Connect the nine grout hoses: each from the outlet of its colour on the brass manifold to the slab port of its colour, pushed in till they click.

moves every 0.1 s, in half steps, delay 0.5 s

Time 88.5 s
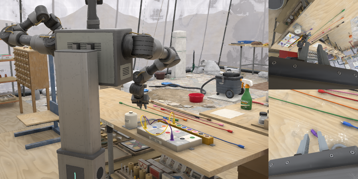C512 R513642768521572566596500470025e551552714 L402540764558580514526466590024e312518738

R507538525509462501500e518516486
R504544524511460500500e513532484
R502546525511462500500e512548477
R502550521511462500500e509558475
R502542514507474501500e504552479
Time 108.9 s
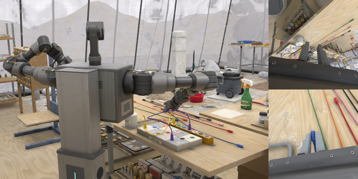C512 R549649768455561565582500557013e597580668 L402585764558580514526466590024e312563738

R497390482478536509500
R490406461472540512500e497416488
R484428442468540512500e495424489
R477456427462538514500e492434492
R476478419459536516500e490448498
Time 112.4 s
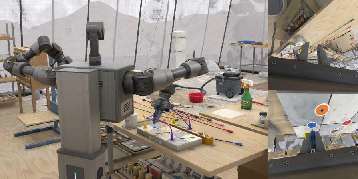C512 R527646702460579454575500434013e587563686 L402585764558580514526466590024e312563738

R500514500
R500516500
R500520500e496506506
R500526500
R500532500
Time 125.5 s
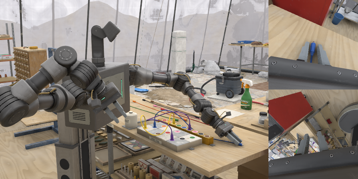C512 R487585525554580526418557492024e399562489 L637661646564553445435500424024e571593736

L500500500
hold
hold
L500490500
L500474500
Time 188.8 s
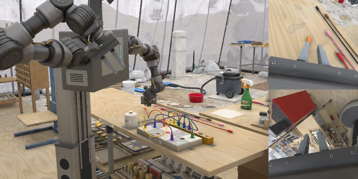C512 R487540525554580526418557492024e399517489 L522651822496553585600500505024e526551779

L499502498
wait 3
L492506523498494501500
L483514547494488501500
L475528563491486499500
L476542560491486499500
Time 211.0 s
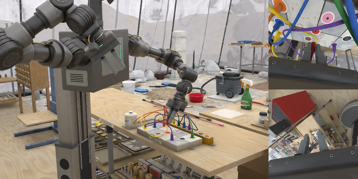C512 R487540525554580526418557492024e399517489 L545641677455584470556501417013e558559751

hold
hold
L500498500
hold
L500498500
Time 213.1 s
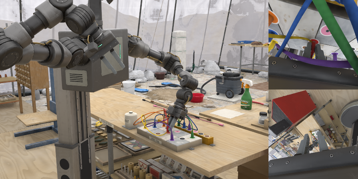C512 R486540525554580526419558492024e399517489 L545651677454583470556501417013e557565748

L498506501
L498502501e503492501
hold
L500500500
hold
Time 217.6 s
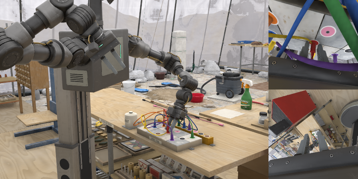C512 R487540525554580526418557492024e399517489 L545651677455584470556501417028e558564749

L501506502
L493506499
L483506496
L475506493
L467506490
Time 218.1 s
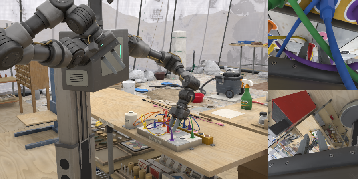C512 R487540525554580526418557492024e399517489 L549652678455584470556501417028e558564748

L464506487
L463504485
L474504485
L488504488
L499500494
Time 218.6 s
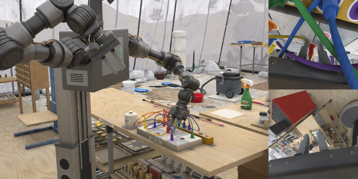C512 R487540525554580526418557492024e399517489 L548652678456585471556501417028e558564748

L505496496497498499496
L510492498497498499500
L511492500
L509494501
hold
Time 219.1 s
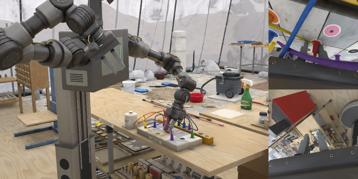C512 R487540525554580526418557492024e399517489 L543652677456585472556501417029e557565748

hold
L501500502
hold
hold
hold
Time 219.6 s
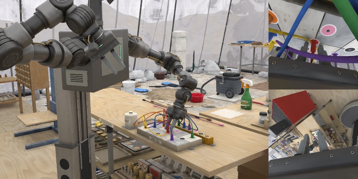C512 R487540525554580526418557492024e399517489 L545651677456585470557500417028e557564749

L500500500500500500475
hold
hold
hold
L500496500
L500488500
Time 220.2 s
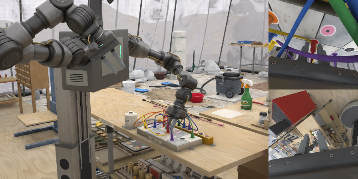C512 R487540525554580526418557492024e399517489 L545651677456585470556500417018e557564749

L500478500
L500468500
L500458500
L500454500
L500472500
L509486496
L519496494
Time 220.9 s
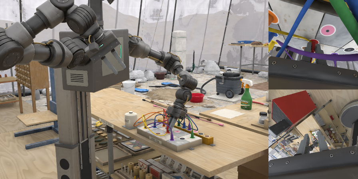C512 R487540525554580526418557492024e399517489 L545650677457585471557500418013e557563749

L525502493
L524502494
hold
L503500497
hold
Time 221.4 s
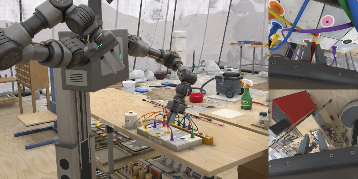C512 R486540525554580526418557492024e399517489 L546643676456585470557500418013e558560750

hold
L498510501498500490500
L496518502496500480500
L495524504493500475500
L495524504492500475500
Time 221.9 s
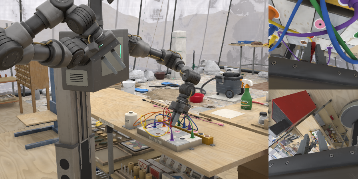C512 R487540525554580526418557492024e399517489 L549643675456585470556500417013e559560748

L495518504
L494512501497500493500
L492506501
L486502504
L479500507
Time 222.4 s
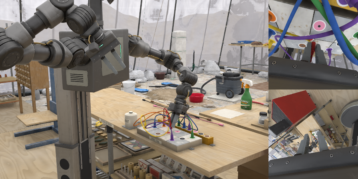C512 R487540525554580526418557492024e399517489 L549646676465588468556493417013e557561751

L475500508
L473500509
L475500508
L479500507
L485500504501500502500
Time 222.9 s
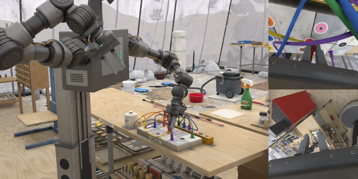C512 R487540525554580526418557492024e399517489 L547649676471589466555486418013e554561754

L500500500504500509500
L514500496506500519500
L525500492508500525500
L525500492508500525500
L517498493504500515500
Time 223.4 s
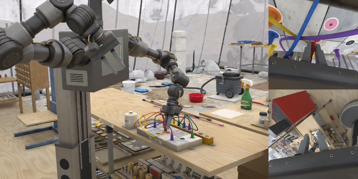C512 R487540525554580526418557492024e399517489 L541649678471589466555486418013e552561757

hold
hold
hold
hold
hold
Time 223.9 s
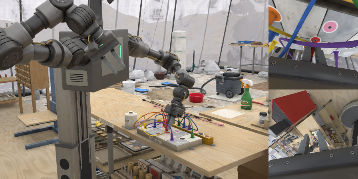C512 R487540525554580526418557492024e399517489 L544649677459586470556498417013e556563751

hold
L502502499
hold
L501508502e505498496
L501512502
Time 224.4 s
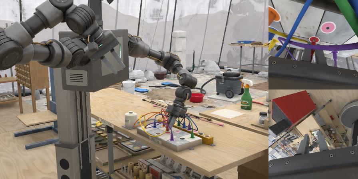C512 R487540525554580526418557492024e399517489 L545649677457585470556500417013e557563750

L502520499
L500528500
L500532500
L500538500
hold
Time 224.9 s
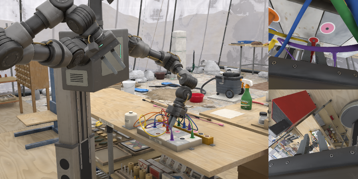C512 R487540525554580526418557492024e399517489 L545649677456585470556500417013e558563749

hold
L501518502
L501510502
L503502501
L503498501
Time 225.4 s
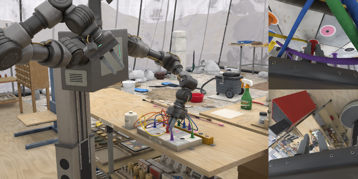C512 R486540525554580526419558492024e399517489 L545651677456584469556500417013e557564749

hold
hold
hold
L503496501502500499500
hold
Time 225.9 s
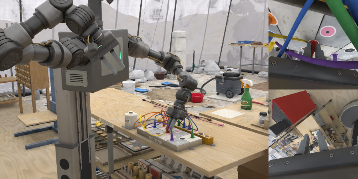C512 R487541525554580526418557492024e399517489 L545652677456584470556500417013e557564749

hold
L503498501502500499511
hold
hold
hold
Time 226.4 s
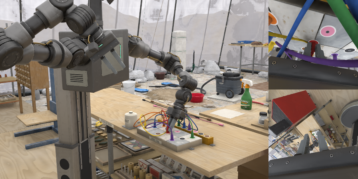C512 R487540525554580526418557492024e399517489 L545652677456585470556500417013e557564749

hold
L498500501
L508480508
L526446519
L540408526
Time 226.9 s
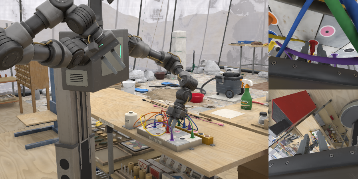C512 R487540525554580526418557492024e399517489 L545651677456585471556500417024e558564749

L540384526498498501500
L529382538494494507500
L514396562491486515500
L500428591489480520500
L494460613491478524500
L496484628495476524500
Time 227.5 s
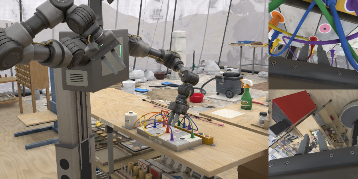C512 R487540525554580526418557492024e399517489 L550639680457585471556500417024e558555753

L499496633501476522500
L499500635512476517500
L499502633524478511500
L498502627535482505500
L499504620545484498500
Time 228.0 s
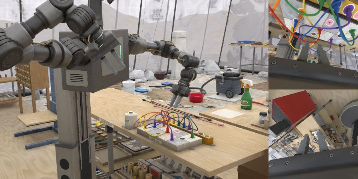C512 R487540525554580526418557492024e399517489 L553621696452578460566502425024e548543767

L501506608551488491500
L504506601553490486500
L505508592554492483500
L504510585555492481500
L504514581554492479500
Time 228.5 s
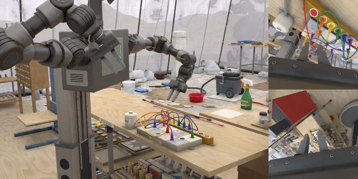C512 R487540525554580526418557492024e399517489 L553620729451577460578519440024e537535776

L506518576553494477500
L507522573553494477500
L505526567552496475500
L505526557545496478500
L504522540534498483500
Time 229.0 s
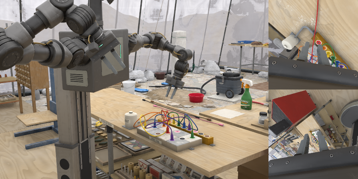C512 R487540525554580526418557492024e399517489 L554622753463592492586531459024e531530779

L504518529525498487500
L501516523523500488500
L501516523521500489500
L502524530529498486500e522528486
Re499498503 L503532542540498481500e546532471
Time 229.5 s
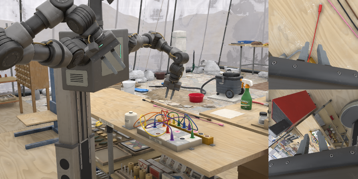C512 R487540525554580526418557492024e399517489 L555628771482592533594527477024e531531779

L505542548548498475500e567542454
L510546554555500470500e585554435
L510550563561502465500e602568413
L508548560556502467500e594584399
L502552549538502477500
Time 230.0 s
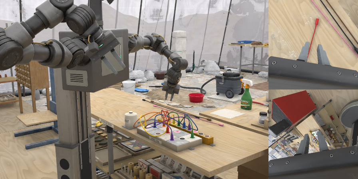C512 R487540525554580526418557492024e399517489 L556632776490586549596521482024e534534778

L498560546
L494548537507500497500
hold
hold
hold
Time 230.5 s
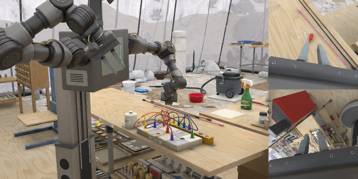C512 R487540525554580526418557492024e399517489 L558644789508558581599503488024e554552758

L499500498
L499502507
L495508528498506501500e478496525
L493518549498510501500e463496540
L493534560500514500500e456504541
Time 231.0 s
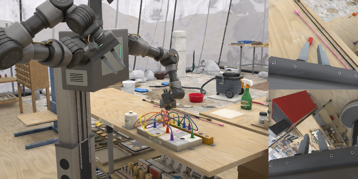C512 R487540525554580526418557492024e399517489 L557651795510553584599500488024e555557756

L496542556500512500500e464514527
L498538536500508500500e477518512
L500528511e490516502
L501518497
L501508497
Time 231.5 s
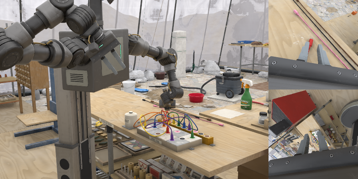C512 R487541525554580526418557492024e399517489 L557653799512553584599501485024e551556760

hold
hold
L498502501500500500476
hold
hold
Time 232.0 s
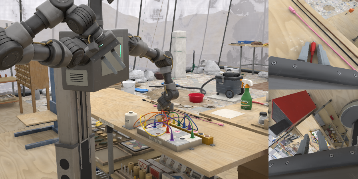C512 R487540525554580526418557492024e399517489 L557661807517553583598501480024e546561762

hold
L498500501
L498488501
L500472500
L501448502
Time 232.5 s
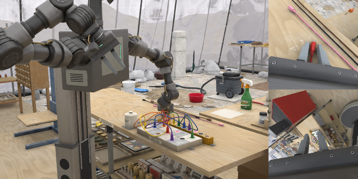C512 R487540525554580526418557492024e399517489 L557661807517553583598500480019e546561762

L500430500
L498440501
hold
hold
L503500501
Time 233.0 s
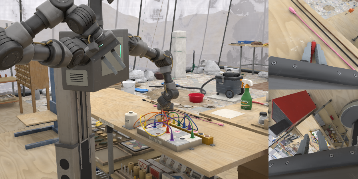C512 R487540525554580526418557492024e399517489 L556659807517553583598501480013e546559764

hold
hold
hold
L496474476488502503500
L492450451476502510500
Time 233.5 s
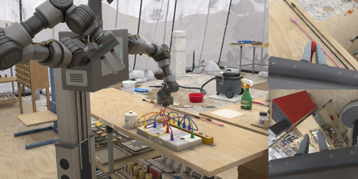C512 R487540525554580526418557492024e399517489 L556649807517553583598500480013e543551769

L489436435461502517500
L488438431454502520500
L490440430450504520500
L490444432447506518500
L492450431445506519500e412454538
